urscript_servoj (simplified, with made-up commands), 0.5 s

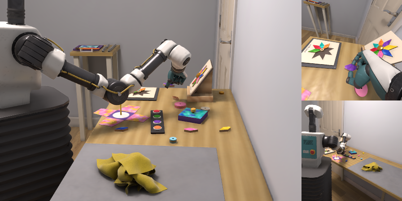R joints 59 8 73 43 -99 -12, 648 -165 75, -21 33 -92, 85 53 0, 10, tips 17 28 106, 18 64 108, 7 44 67, -10 42 59, -22 41 54. Torso joints 239. Base. Camera -326 -1405 568, 54 77 -33, 82 -58 -1
servoj([1.0223, 0.1393, 1.2736, 0.7548, -1.7216, -0.2175])
rq_move(228)
set_thumb([0.017, 0.028, 0.106])
set_index([0.018, 0.064, 0.108])
set_middle([0.007, 0.044, 0.067])
set_ring([-0.010, 0.042, 0.059])
set_little([-0.022, 0.041, 0.054])
set_torso([0.239])
set_base([0.000, 0.000, 0.0000])

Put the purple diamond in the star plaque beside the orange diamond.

servoj([1.0976, -0.1085, 1.0614, 0.6242, -1.6931, -0.4108])
rq_move(235)
set_thumb([0.017, 0.030, 0.106])
set_index([0.019, 0.059, 0.106])
set_little([-0.021, 0.041, 0.053])
